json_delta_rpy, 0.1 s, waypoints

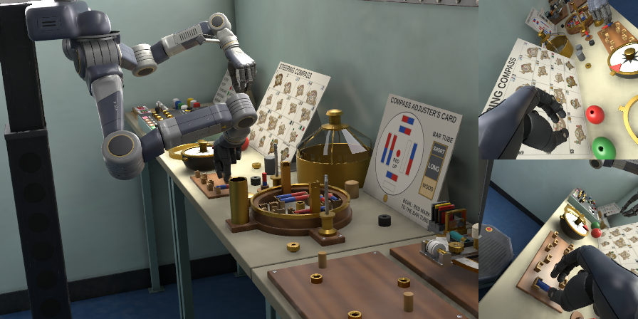R 374 -293 54, 0 10 -99, -2 99 10, 15, tips 15 32 124, 23 62 126, 7 62 125, -10 40 66, -22 39 59. L 572 188 194, 0 0 -100, -34 94 0, 16, tips 15 -31 125, 24 -62 125, 6 -62 125, -10 -40 66, -22 -39 59. Base. Camera -78 -2046 588, 26 93 -26, 96 -29 -6

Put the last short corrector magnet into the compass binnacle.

{"right": {"position": {"x": 0.7, "y": -0.5, "z": -8.1}, "rotation": {"roll": 0.0, "pitch": 0.0, "yaw": -0.3}, "grip": 0.15, "thumb": {"thumb_x": 0.0, "thumb_y": 1.2, "thumb_z": -0.1}, "index": {"index_x": 1.0, "index_y": -0.8, "index_z": 0.0}, "middle": {"middle_x": 0.0, "middle_y": 0.1, "middle_z": 0.0}, "ring": {"ring_x": 0.0, "ring_y": 0.0, "ring_z": 0.2}, "little": {"little_x": 0.3, "little_y": 0.0, "little_z": -0.3}}, "left": {"rotation": {"roll": 0.4, "pitch": 0.1, "yaw": -0.5}, "grip": 0.17, "thumb": {"thumb_x": 0.0, "thumb_y": 0.4, "thumb_z": 0.2}, "index": {"index_x": 0.0, "index_y": -0.1, "index_z": 0.0}, "middle": {"middle_x": 0.0, "middle_y": 0.5, "middle_z": 0.1}, "ring": {"ring_x": -0.1, "ring_y": -0.3, "ring_z": -0.6}, "little": {"little_x": 0.5, "little_y": 0.4, "little_z": 0.0}}, "base": {"forward": 0.1, "left": -0.3, "turn_left": 0.0}}
